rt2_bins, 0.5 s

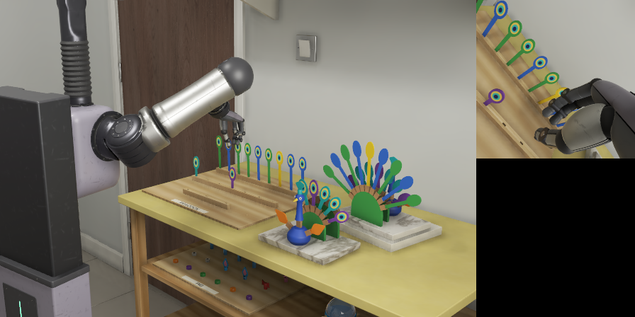R 536 -95 194, 6 -4 -100, 99 -14 7, 14, tips 13 26 105, 20 52 105, 5 53 106, -8 34 55. Base. Camera -918 -1206 660, 77 58 -27, 60 -80 -1

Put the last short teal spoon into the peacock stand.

0 162 210 103 153 132 125 210 128 128 128 128 128 128 128 128 128 128 128 128 128 128 128
